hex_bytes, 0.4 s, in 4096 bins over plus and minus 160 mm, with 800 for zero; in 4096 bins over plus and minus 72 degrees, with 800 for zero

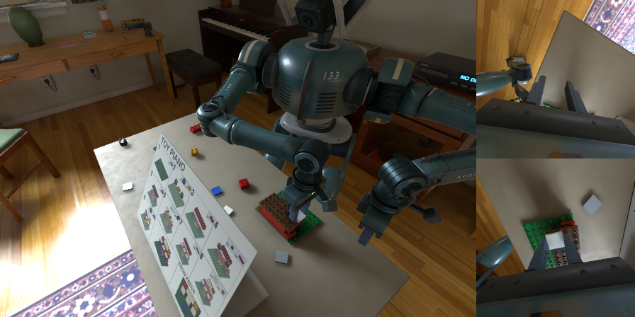R 148 554 391, 0 100 0, -80 0 -60, 31. L 308 557 325, 0 100 0, -67 0 -75, 39. Base. Camera 633, -2 66 75, 100 4 0

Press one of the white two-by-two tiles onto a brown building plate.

7FB80481F800800800D6D800800800800800800A5F800800800
